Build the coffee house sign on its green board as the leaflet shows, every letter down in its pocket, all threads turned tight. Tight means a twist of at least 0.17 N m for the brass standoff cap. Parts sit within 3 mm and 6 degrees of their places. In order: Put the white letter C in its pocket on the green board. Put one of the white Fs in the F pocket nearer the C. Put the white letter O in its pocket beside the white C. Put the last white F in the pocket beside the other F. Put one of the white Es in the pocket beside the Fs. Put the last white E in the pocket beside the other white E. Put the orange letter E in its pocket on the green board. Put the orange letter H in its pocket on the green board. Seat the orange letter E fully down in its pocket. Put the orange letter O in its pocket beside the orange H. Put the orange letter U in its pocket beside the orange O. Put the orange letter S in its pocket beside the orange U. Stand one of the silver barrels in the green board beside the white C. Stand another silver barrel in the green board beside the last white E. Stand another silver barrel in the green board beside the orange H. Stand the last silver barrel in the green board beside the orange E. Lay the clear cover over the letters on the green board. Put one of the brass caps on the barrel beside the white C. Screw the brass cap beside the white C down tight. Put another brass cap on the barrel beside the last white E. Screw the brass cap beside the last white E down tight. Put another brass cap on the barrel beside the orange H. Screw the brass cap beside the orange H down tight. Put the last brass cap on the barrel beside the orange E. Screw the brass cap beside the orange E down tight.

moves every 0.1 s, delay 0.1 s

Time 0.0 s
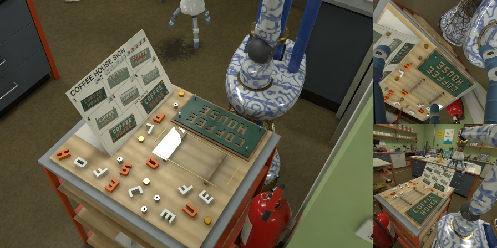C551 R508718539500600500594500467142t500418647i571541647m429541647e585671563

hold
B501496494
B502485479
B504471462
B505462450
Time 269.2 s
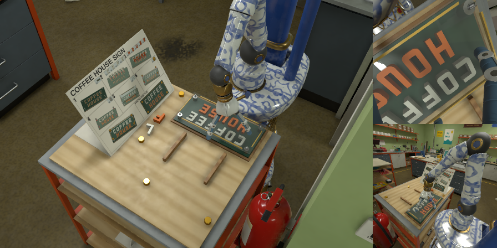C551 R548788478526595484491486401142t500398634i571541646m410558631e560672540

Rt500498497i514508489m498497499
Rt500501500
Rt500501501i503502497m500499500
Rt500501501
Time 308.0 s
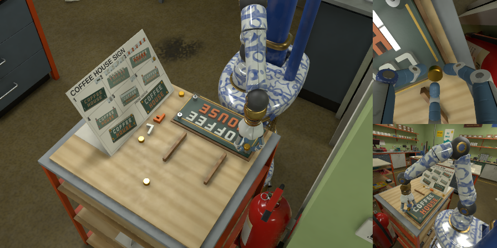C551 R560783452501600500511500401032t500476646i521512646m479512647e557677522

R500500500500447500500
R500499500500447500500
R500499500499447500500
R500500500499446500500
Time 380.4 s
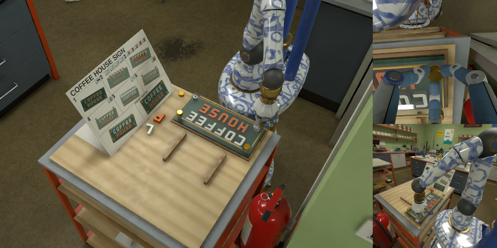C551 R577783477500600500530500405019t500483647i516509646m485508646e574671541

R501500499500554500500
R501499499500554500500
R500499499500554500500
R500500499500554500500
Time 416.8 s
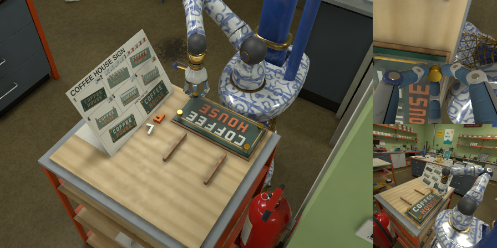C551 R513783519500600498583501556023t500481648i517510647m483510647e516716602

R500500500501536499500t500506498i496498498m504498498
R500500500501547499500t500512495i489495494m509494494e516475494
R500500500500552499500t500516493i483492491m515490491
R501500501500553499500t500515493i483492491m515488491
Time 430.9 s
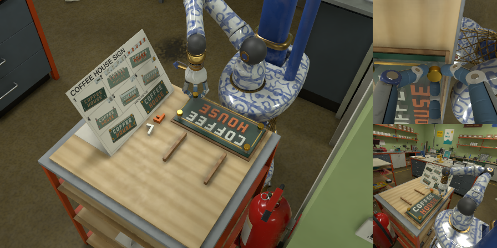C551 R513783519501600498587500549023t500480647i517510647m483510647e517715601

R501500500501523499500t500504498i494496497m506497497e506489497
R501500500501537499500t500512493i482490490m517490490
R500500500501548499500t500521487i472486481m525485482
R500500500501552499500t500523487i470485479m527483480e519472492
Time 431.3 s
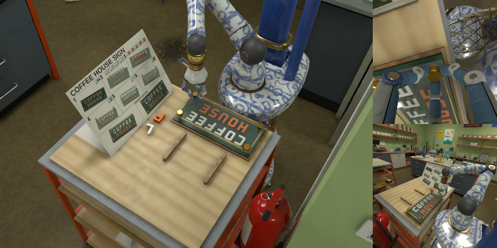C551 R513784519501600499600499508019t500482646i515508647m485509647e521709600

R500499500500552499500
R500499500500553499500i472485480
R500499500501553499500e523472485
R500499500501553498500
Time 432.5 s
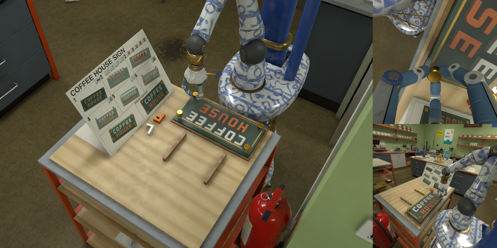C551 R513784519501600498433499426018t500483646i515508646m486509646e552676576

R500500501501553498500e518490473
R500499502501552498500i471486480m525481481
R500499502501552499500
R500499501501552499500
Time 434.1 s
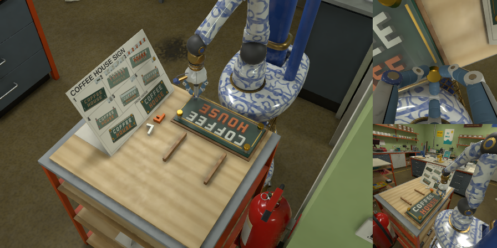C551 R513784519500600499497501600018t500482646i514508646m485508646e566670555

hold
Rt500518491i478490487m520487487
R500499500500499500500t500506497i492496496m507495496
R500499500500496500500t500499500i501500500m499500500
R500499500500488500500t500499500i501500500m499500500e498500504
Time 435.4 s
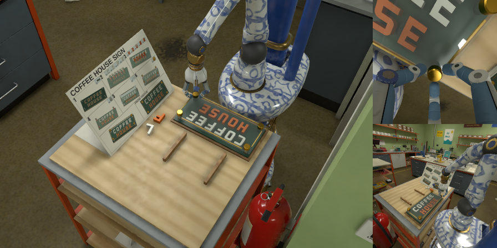C551 R513784519501600498408501540030t500476646i520511646m480511646e564671559

R500500499500470501500
R500500500500484501500m500501500
R500500500500495500500
hold
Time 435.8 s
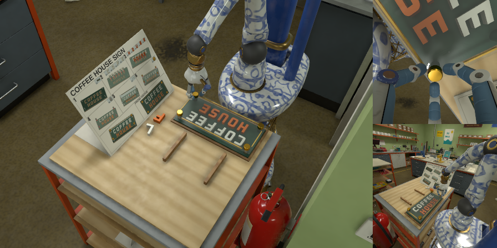C551 R513784519501600499400501504031t500476647i520512646m479512647e563671560

hold
R500499500500501500500t500503500i499499501m502499500
R500499499500502500500t500505500i497498501m504497500
R500499499500503500500t500505500i496498500
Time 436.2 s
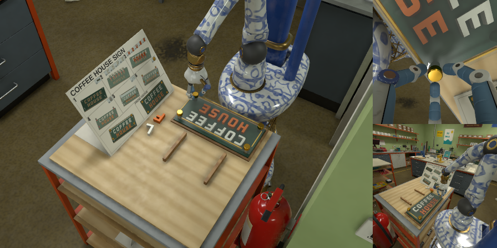C551 R513783519501600499400501504029t500478647i520511647m480512647e563671560

R500499500500503500500t500505500i495497500m504497500
R500499500500503500500t500500499i495497500m505498500
R500500500500504500500t500499500i499500500m505498500
R499500500500513500500t500506498i493497497m506497497
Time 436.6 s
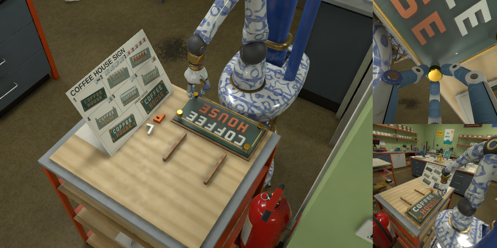C551 R513783519501600499400501509022t500480647i517509648m484509647e563671560

R500500500500522500500t500516494i483491490m516491490
R500500500500525500500t500520491i478488486m520488486
R500500500500526499500t500518491m519487487
R499500500501527499500m517486488
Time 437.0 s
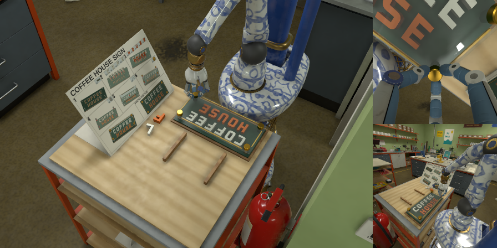C551 R513783519501600499408501539019t500482647i516508646m487510646e564671559

R499499499501527500500i478490487m516485488
R499499500500526500500t500518490i476490486m517484487
R499499500500526500500t500521489i474489484m520481485
R499499499500527500500t500523487i471489481m521480482
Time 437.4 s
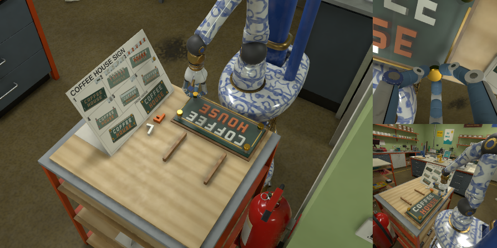C551 R513783519501600499431502572019t500482647i517506646m488511646e565671556

R499499500500525500500t500524486i470488480m522479481
R499499500500519500500i470490481m522477481
R499499500501513500500t500523487i469491481m520475481
R500500500500499500500
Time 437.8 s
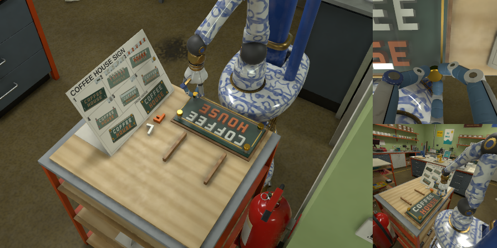C551 R513783519501600499457502590018t500483646i517504646m488512646e566671556

Ri468493481m520474481
hold
Ri468494481m520474481
hold
R500500500500501500500t501523487i467494480m519472480
R500500500500504500500
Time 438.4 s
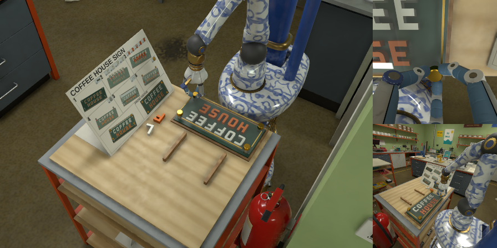C551 R513784519501600498454502589018t500483646i517505646m488511646e566670556

R500500500500507500500i467495481
R500500500501509500500
R500500500501510500500
R500500500500498500500
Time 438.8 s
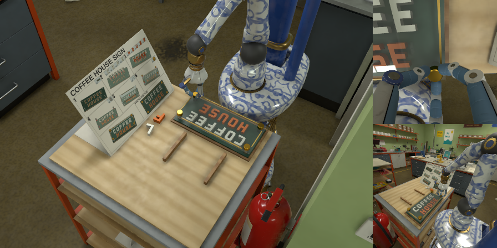C551 R513784519501600499462502592018t500483646i517505646m487510646e566670555

Rt501523488i467496481m520472480
hold
R500500500500501500500
Rt501523487i467496480
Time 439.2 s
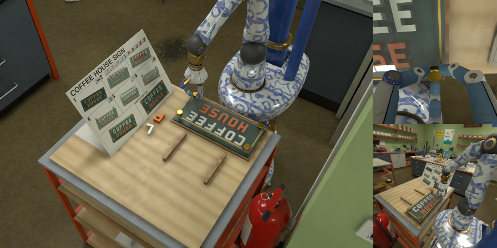C551 R513783519501600498459502591018t500483646i516506646m485509646e566670555

Rt501517491i474493486m520481485
Rt500506497i491498496m506493496
Rt500497501i501499500m501513503
Rt500496501i502498500m494518507
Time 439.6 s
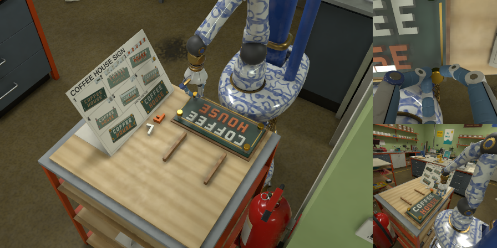C551 R513783518501600498460502592015t500485645i515509646m489491639e566670555

R500500503t500496501i502499500m494518507
Rt500496500i501500499m493518506
R499501502t500494500i504502499m492519505
Rt500489500i509507499m487520503
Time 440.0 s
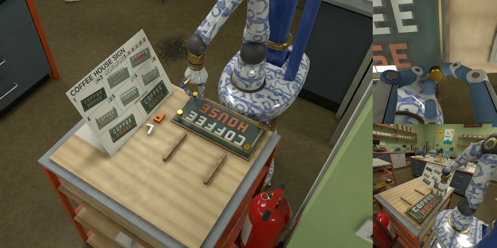C551 R513783519501600498460502592023t500480646i519508646m482502644e566670556

Rt500485500i513510500m483518501
Rt500482500i515511500m484511500
Rt500482500i515510500m486507500
Rt500485500i513508500m489504500
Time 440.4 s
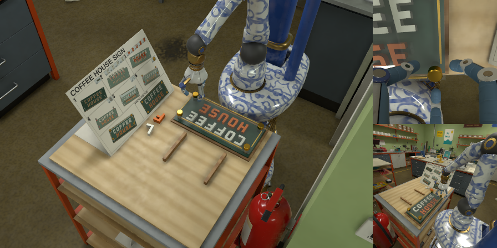C551 R513783519501600498460502592062t500462646i533518646m465522646e566670555

hold
hold
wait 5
R500499500
hold
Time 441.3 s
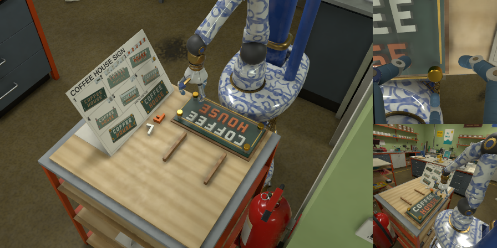C551 R513783519501600498460502592084t500450646i544525646m457525646e566670555

R500499500
R500497500
R500490500
R500480499500498500500
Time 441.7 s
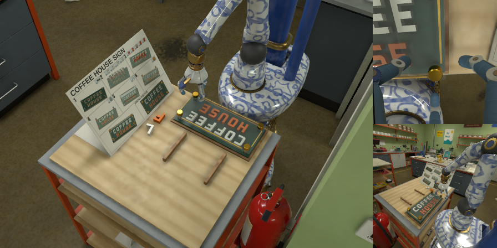C551 R513783519501600498460502592084t500450646i544525646m457525646e566671556

R503469495500491500500
R507461490500483500500
R509457486500475500500
R510457484500470500500e497506524
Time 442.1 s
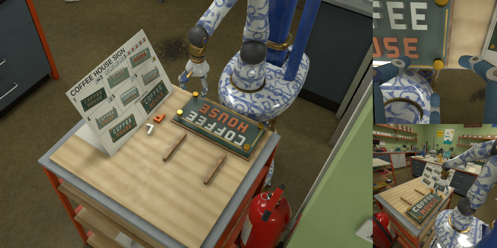C551 R515770517501600498449502586084t500450646i544525646m457525646e568672568

R511458483500469500500e493505518
R511461484500470500500
R509470487500477499500
R506479490500484499500
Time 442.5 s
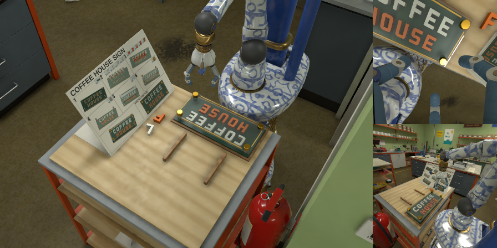C551 R519752510500600498417501555084t500450646i544525646m457525646e566674576

R503489495500491499500
hold
R500500500500500500500
hold
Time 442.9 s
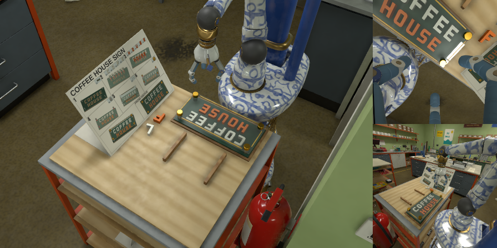C551 R521746508501600498409502542084t500450646i544525646m457525646e565674576

hold
hold
hold
hold
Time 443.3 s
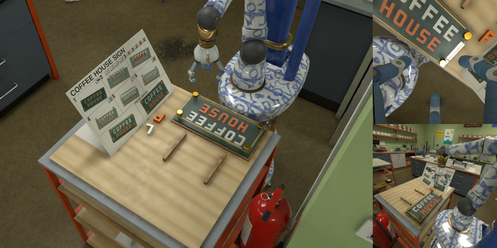C551 R521746508501600498409502542084t500450646i544525646m457525646e565674576

hold
hold
hold
hold
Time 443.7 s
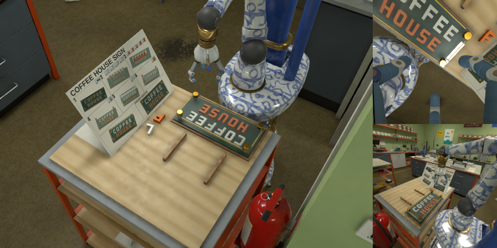C551 R521746508501600498409502542084t500450646i544525646m457525646e565674576

done
